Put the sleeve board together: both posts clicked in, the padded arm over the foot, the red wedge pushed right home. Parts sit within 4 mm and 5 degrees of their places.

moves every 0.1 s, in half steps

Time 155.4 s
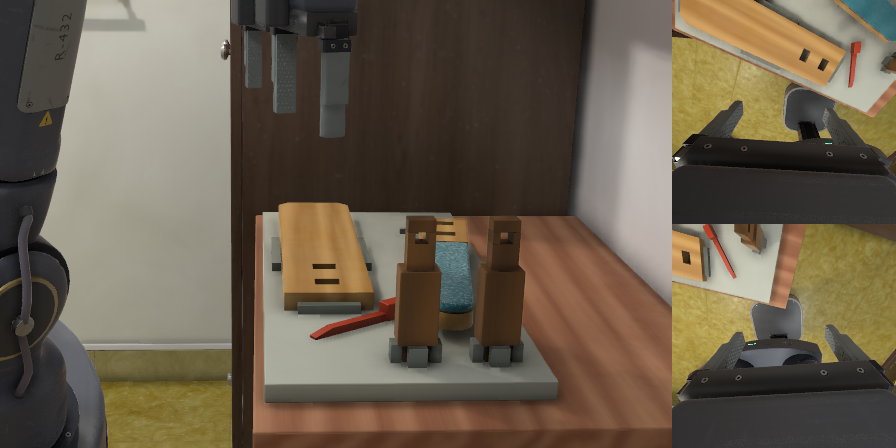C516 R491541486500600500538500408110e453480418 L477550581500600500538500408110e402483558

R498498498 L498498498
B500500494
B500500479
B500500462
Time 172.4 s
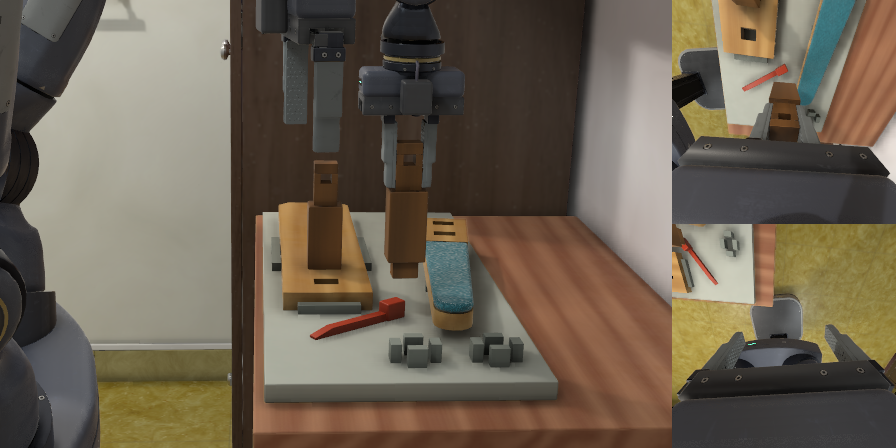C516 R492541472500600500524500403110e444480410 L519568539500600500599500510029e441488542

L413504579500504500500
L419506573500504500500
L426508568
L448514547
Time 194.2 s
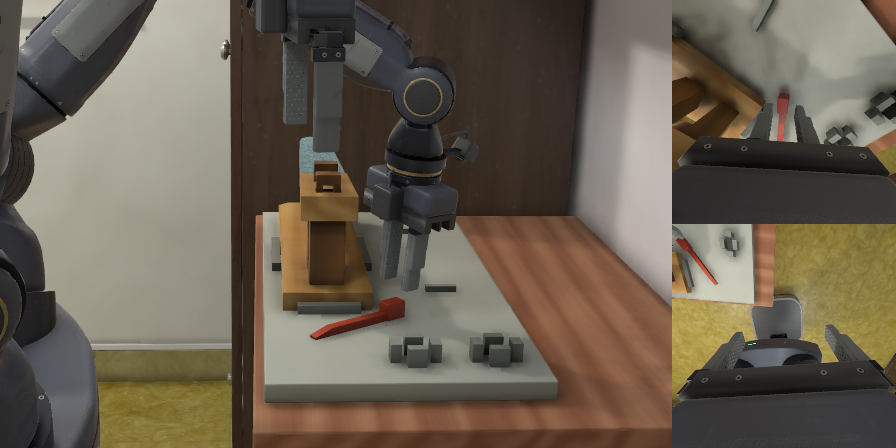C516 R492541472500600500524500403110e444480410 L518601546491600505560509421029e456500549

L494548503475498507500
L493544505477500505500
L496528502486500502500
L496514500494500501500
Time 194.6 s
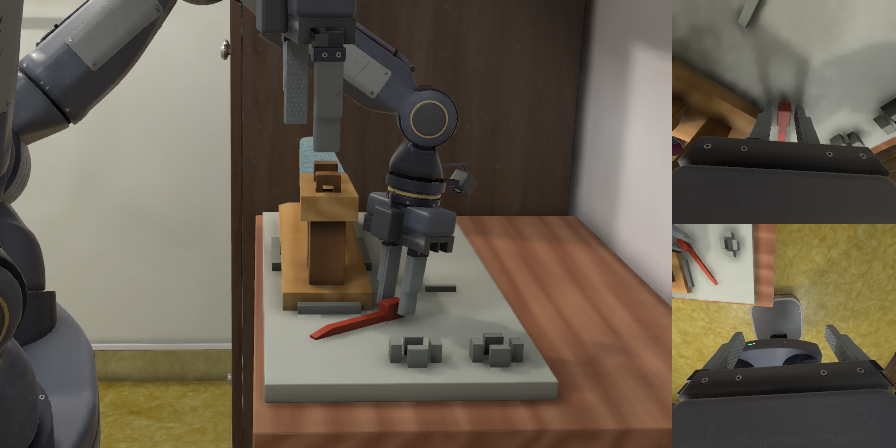C516 R492541472500600500524500403110e444480410 L517609547488599491561500421029e459507555

hold
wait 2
L498498500500500500471
hold
hold
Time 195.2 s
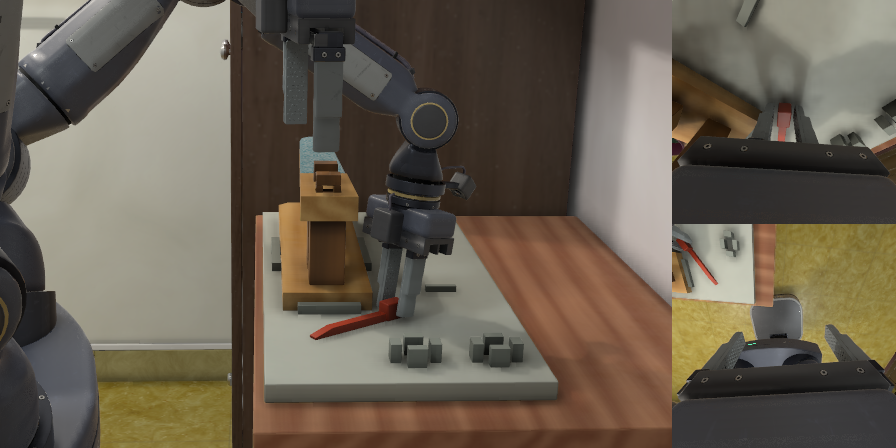C516 R492541472500600500524500403110e444480410 L517609547487599491561500421019e459507556

hold
hold
hold
R496506504500500496500 L498492500
R495518509501502492500 L498478500
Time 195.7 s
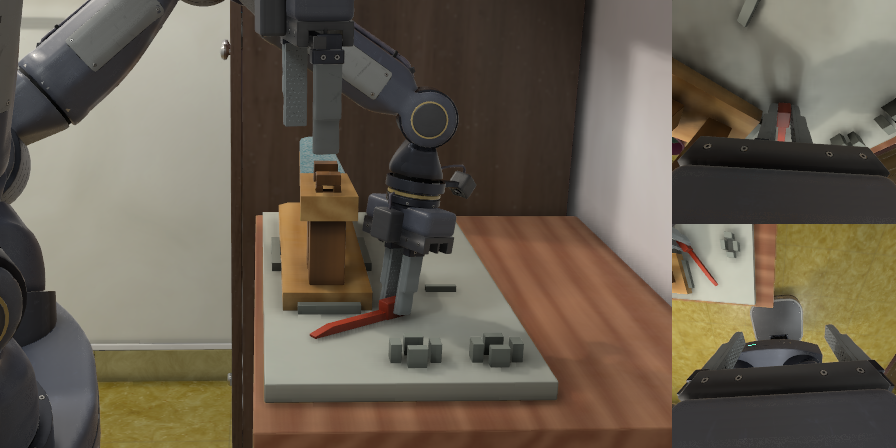C516 R492542473502600500524500403110e444480410 L517608547487599491561500421016e459507555

R491540523502504480500 L495456493500510500500
R490566539506506468500 L491432487500526500500
R484588553507508458500 L484424478500546500500
R483600559507510453500 L479432471500562500500
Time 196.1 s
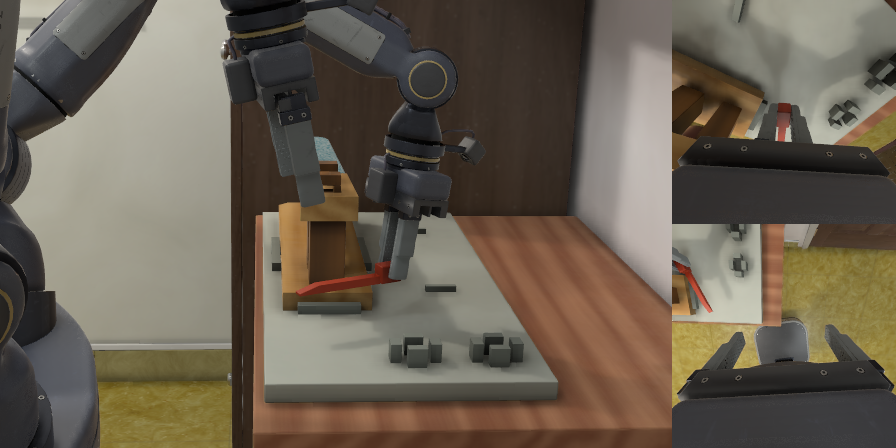C516 R490557481525597502518498402110e443479411 L515595543486599494540500409016e454502554

R483604562508510449500 L476448467500570502500
R482604566510508449500 L476454467500572502500
R482598574510508451500 L478456467500572500500
R480590584509508455500 L476454467500572500500
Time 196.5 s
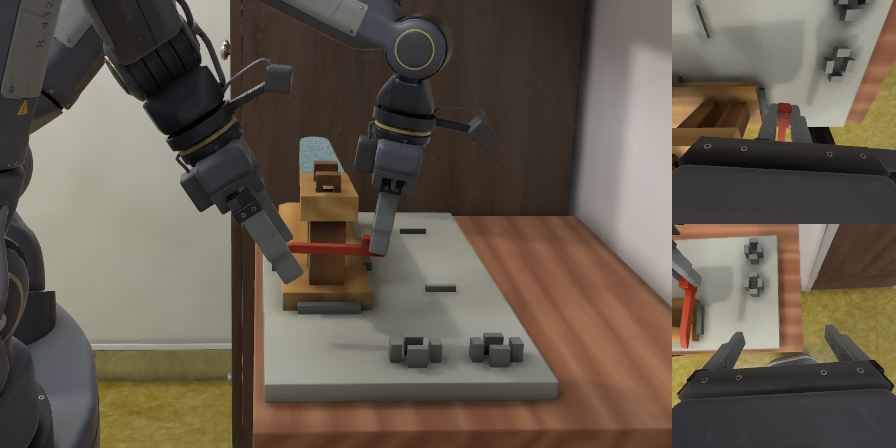C516 R487578496557582504511498401110e448479429 L510585536484599502489500401016e450497553

R483578599506506460500 L476452465500572500500e478484500
R486562609506506468500 L478454467500572500500
R491546618504504478500 L478454465500572500500
R494528624504502486500 L478454463500572500500
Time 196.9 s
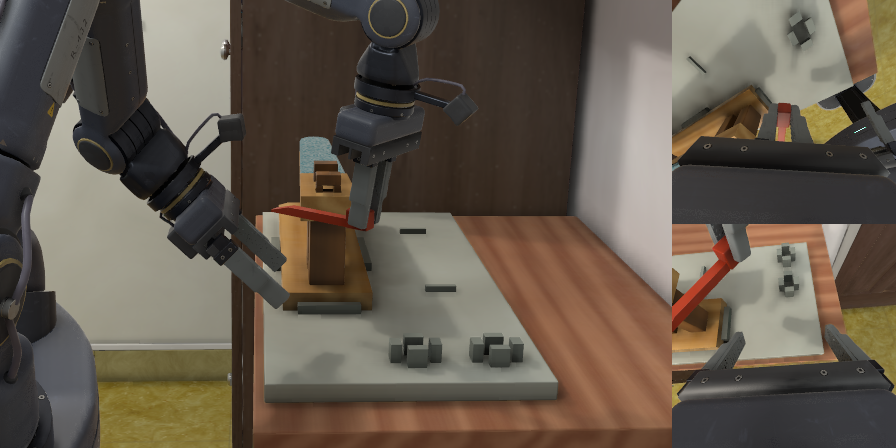C516 R485590519572569504507499400110e447488465 L505576530488599509440500420016e445493552

R496514626 L478454463500572500500
R498508629 L480454466502572502500
R500504629 L480456466502572500500
R497504633 L480458466500572500500
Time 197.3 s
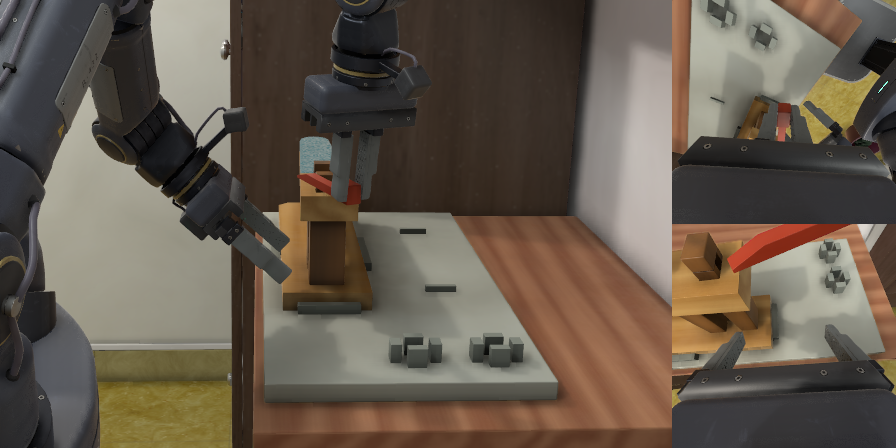C516 R484593546573568504506500400110e446500483 L501567523494599515408500461016e440490551

R500508625e500576570 L480480478500564500500
R512514612e505580565 L482518498500552500500
R527524582e509572549 L489542511500534500500
R538534538e515550528 L494538515500514500500
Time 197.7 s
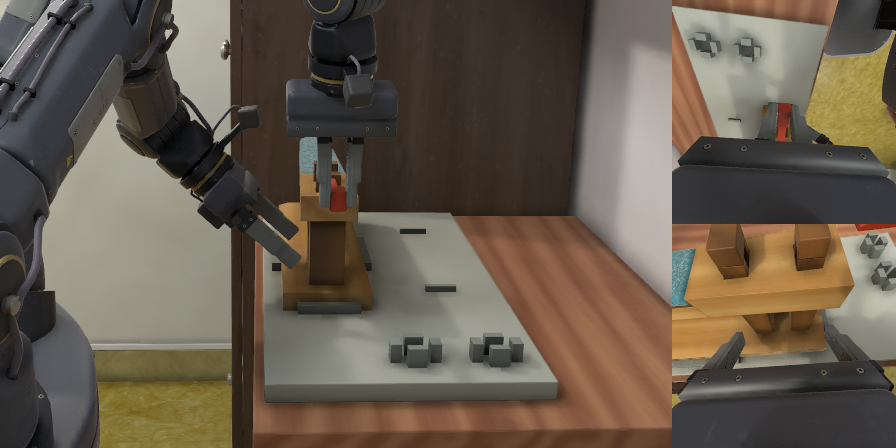C516 R487597567573568504506499400110e446516496 L499570523499599516400500493016e436489553

R541534509e521532512 L497524510500504500500
R534526500 L498510502
R518516498
R508508499
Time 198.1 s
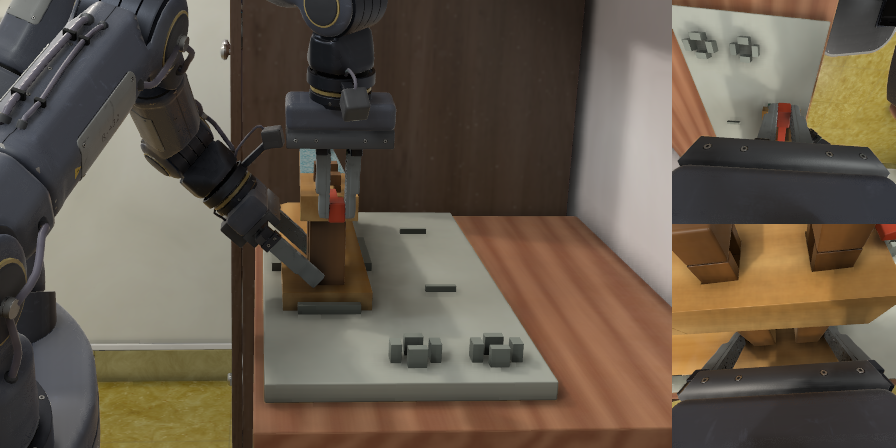C516 R493602568573568504506500400110e449521498 L499573524499599516400500493016e437489554

R500500498500500500475 L498498498
R498500498
R498500498
R498502498
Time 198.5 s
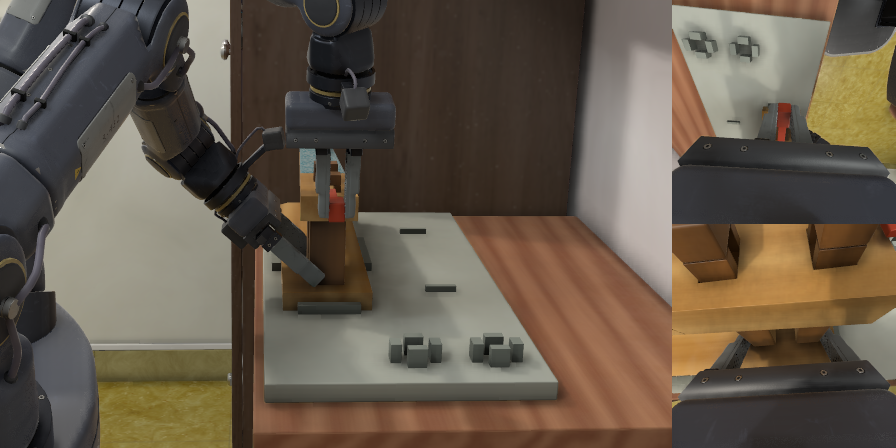C516 R494603568574568504506500400091e449521499 L498573524499599516400500493016e437489554

R498504496
R496510496
R495512493
R495512489
R495512489502500500505
hold
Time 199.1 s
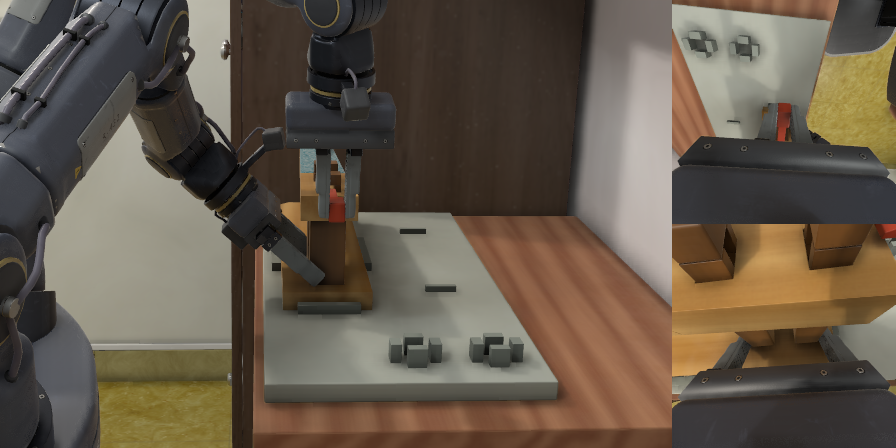C516 R494603568574567504506500400091e449521499 L499573524499599516400500493016e437489554

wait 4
L498498498
hold
L498498496
hold
hold
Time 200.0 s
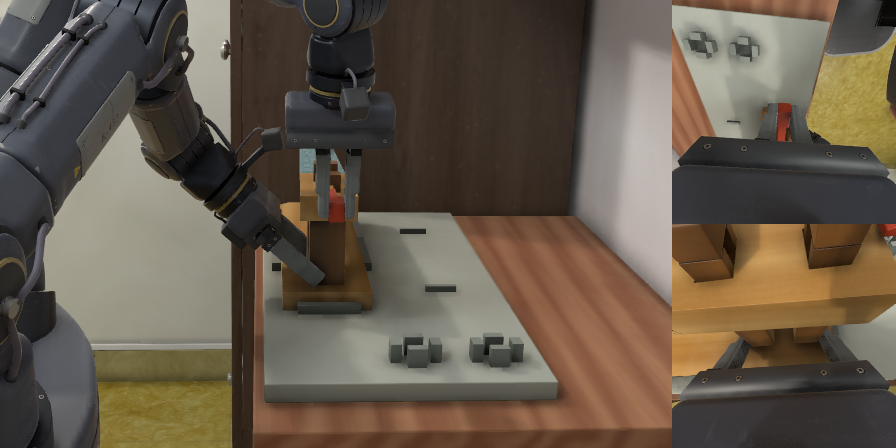C516 R494603567574567504506500400091e449521499 L498573524499599516400500493016e437489554

hold
L497502506500502500500
L496504514
L496502518
L496500516
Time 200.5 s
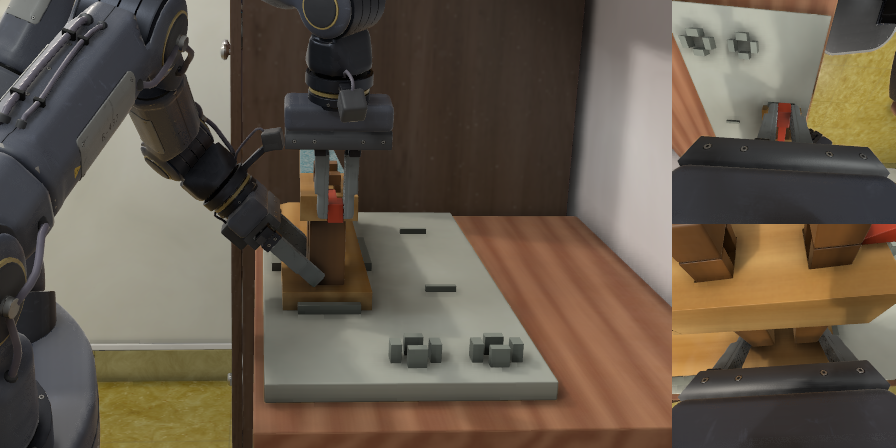C516 R494603567574567504506500400091e449521499 L498573526499599516400500494016e436489555

L498500518
L498500522500500500500
L497500526
L496502532
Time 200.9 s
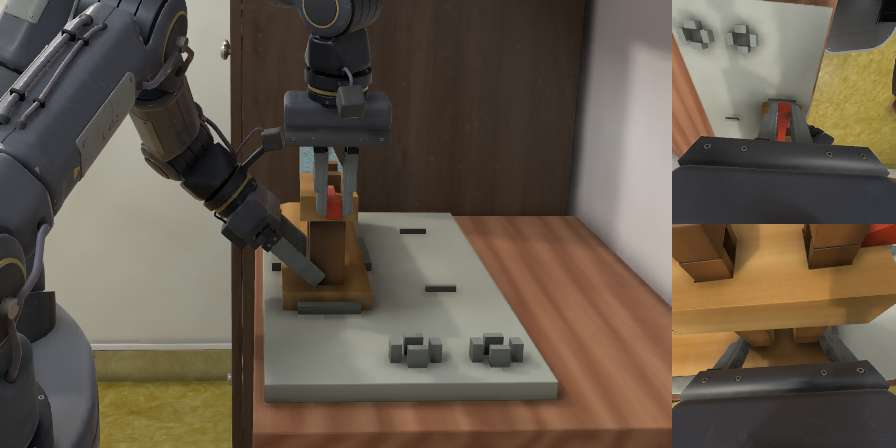C516 R494603567574567504506500400091e449521499 L498574529499599515400500494016e434489556

L496504534
L496504532
L497504526
hold
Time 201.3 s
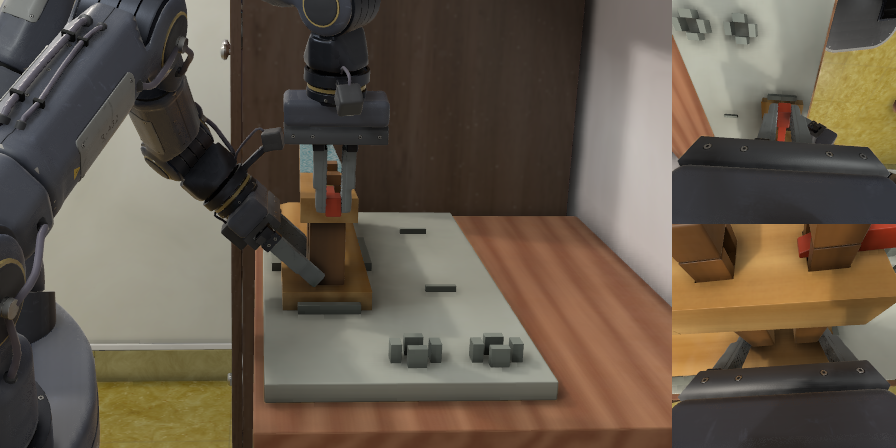C516 R494603567574567504506500400091e449521499 L498574533499599514400500495016e432489558

hold
hold
L498502522
R495512489 L496504532
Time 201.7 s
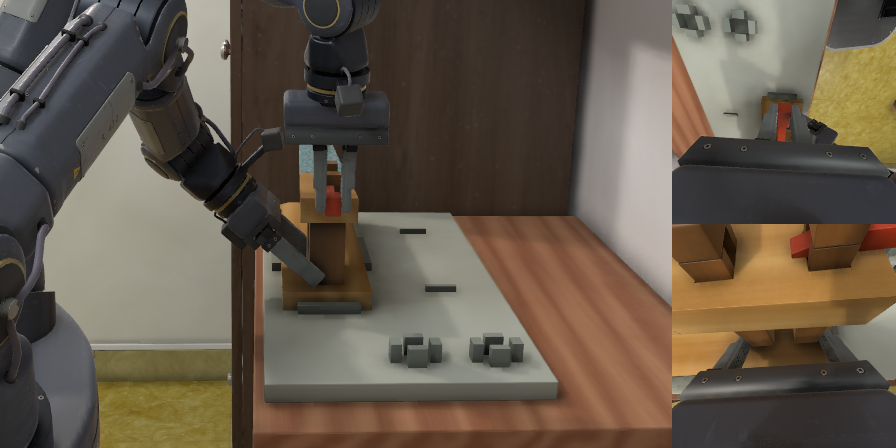C516 R494603567574567505506500400091e449521499 L498574535499599515400500494016e432489558

L497504544
L497504548
L496502552
L494502552
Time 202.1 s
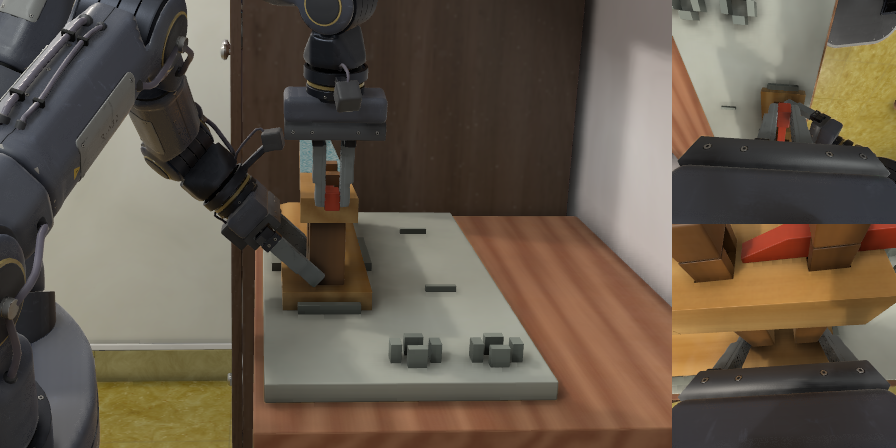C516 R494603567574567505506500400091e449521499 L497574541499599514400500494016e429489560

L496502554
L496502554
L496502550
L495502546
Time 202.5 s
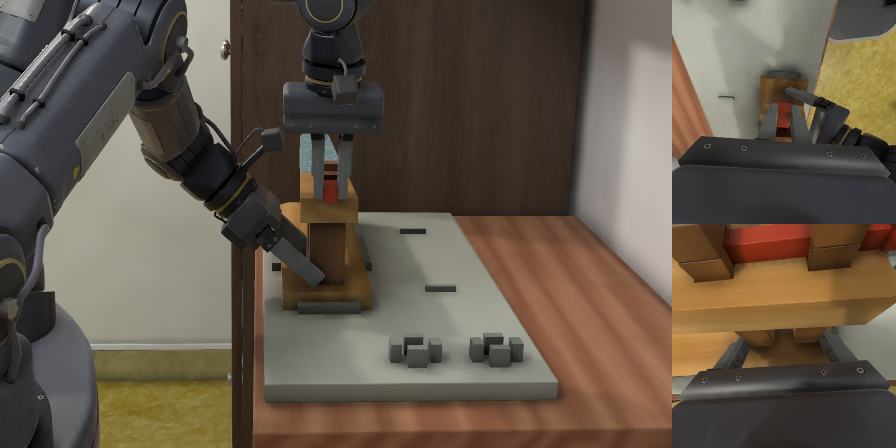C516 R494603567574567505506500400091e449521499 L497574550499599513400500494016e427489562

L496502540
L496502534
L497502526
hold
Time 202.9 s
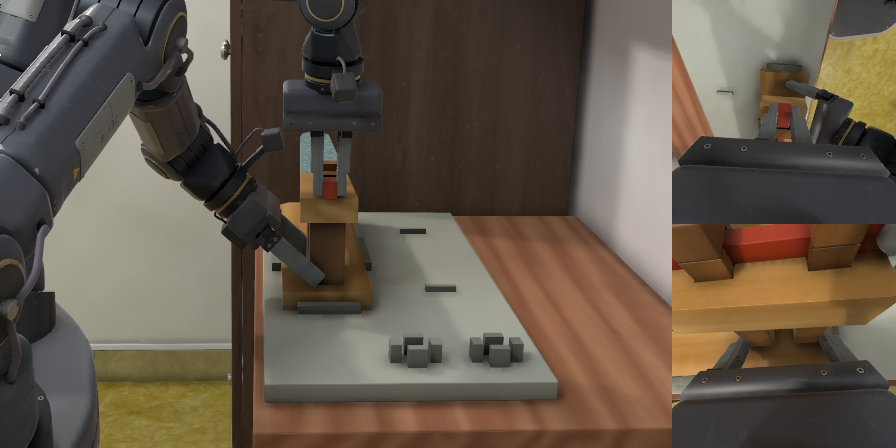C516 R494603567574567505506500400091e449521499 L496574553499599513400500494016e426489563

hold
R497508492 L498502518
R497504494 L499500512
R498500496 L497498506
R498496498500500500519 L498498500504500500530
R498494500 L498498498
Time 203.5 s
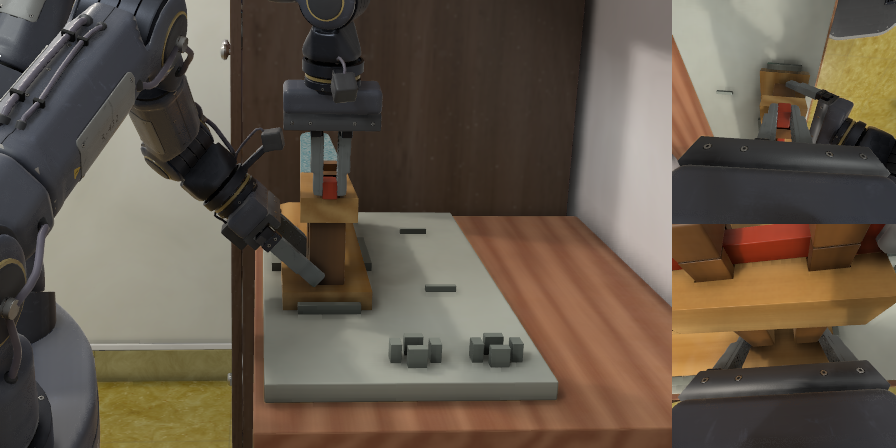C516 R494603568574567505506500400091e449521499 L496574553499599513400500494016e426489563

hold
hold
hold
hold
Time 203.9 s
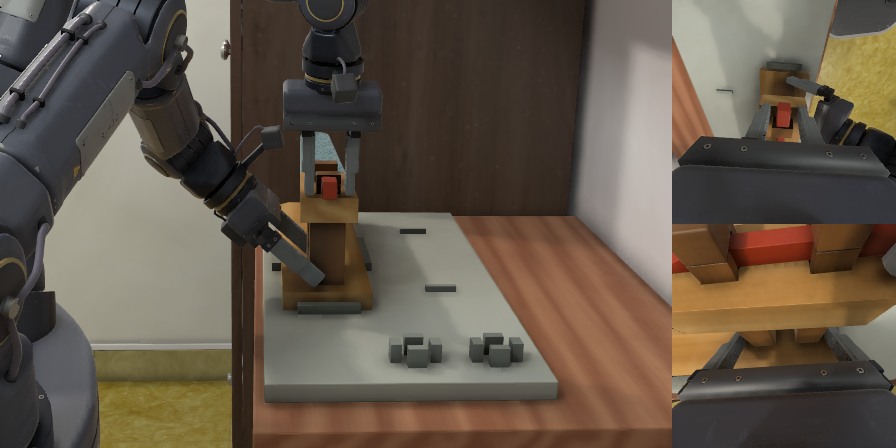C516 R493602568574567505506500400110e449521499 L496574553499599514400500494044e426488562

hold
hold
R496498498 L498496498
R488488497 L498486498
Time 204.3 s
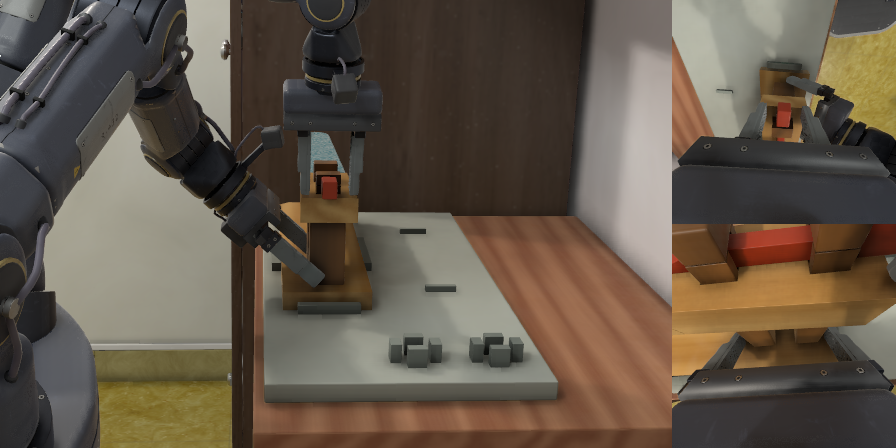C516 R493602568574567505506500400110e448521499 L496574553499599515400500494046e426488562

R474476495 L498470498502500500519
R449458488 L498442498
R428448480 L498418498500500500540
R415448468 L498404496500500498540
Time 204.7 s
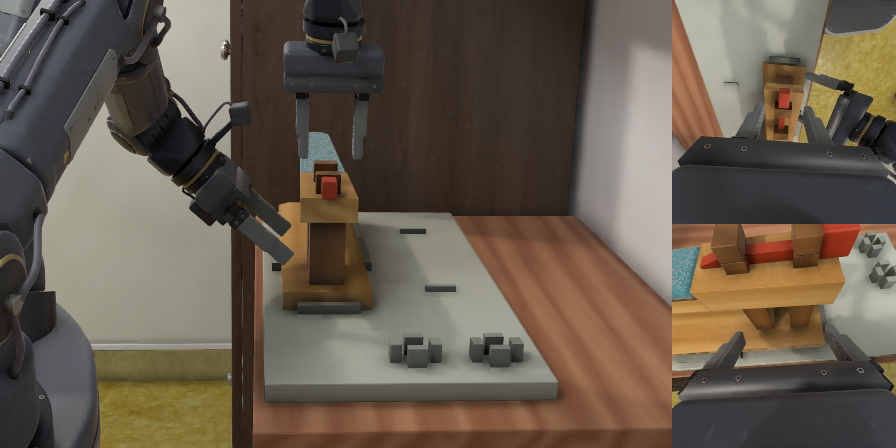C516 R482593565574567505507500400110e444514496 L496561553499599515400500494059e423487561

R418462459e471454475 L498410496500500500540
R436476461 L498430498500500500540
R459486473 L500456498500500500529
R479494486 L500480498
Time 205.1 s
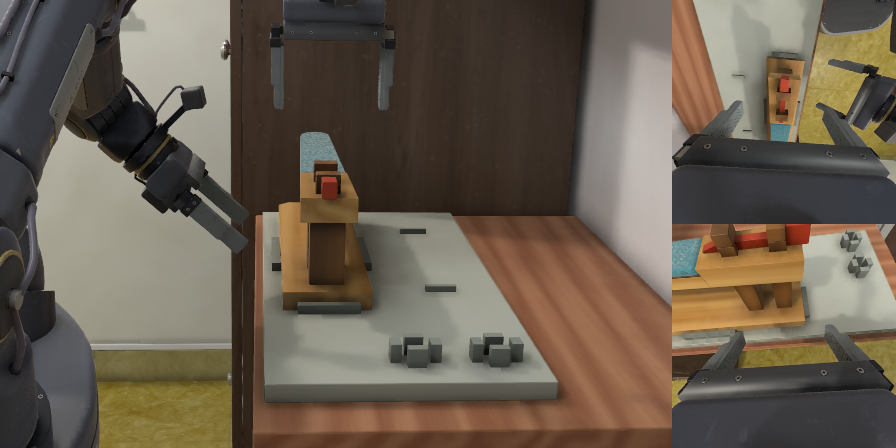C516 R471589559574567505507500400110e438506492 L496549553500599515400500494109e420485559

hold
hold
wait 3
R498496496
hold
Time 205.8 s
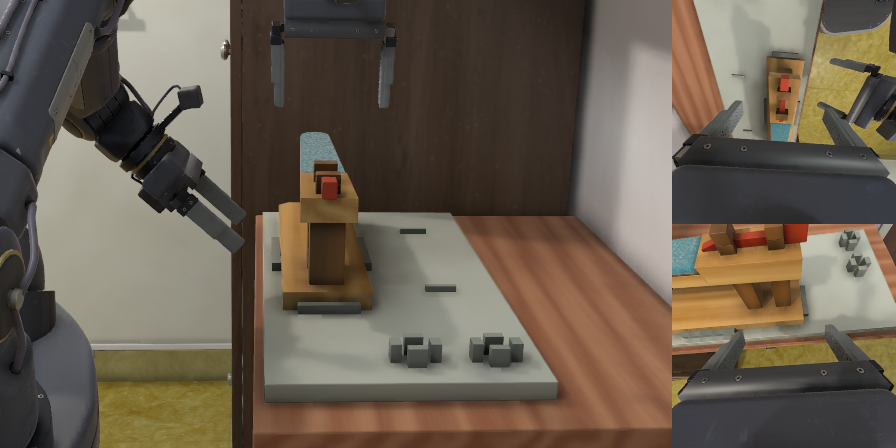C516 R470589558574567505506500400110e438506491 L497548553499599515400500494110e420485559

hold
hold
hold
hold
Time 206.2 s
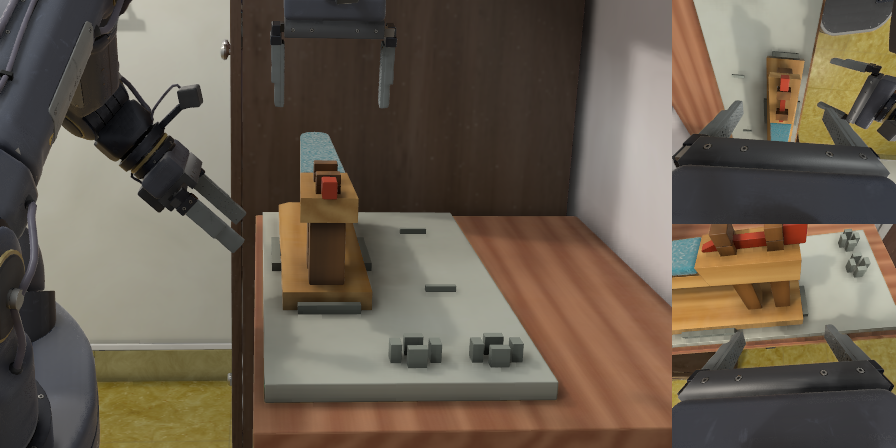C516 R470589558574567505506500400110e438506491 L497548553499599515400500494110e420485559

hold
hold
hold
hold
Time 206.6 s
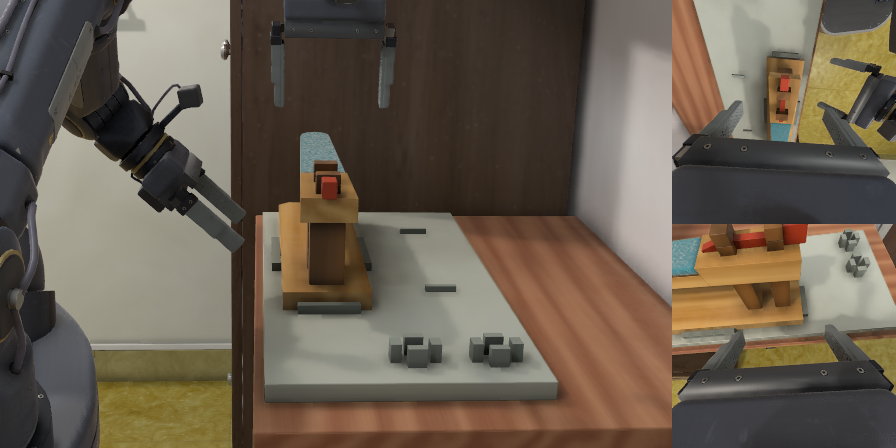C516 R470589558574567505506500400110e438506491 L497548553499599515400500494110e420485559

done
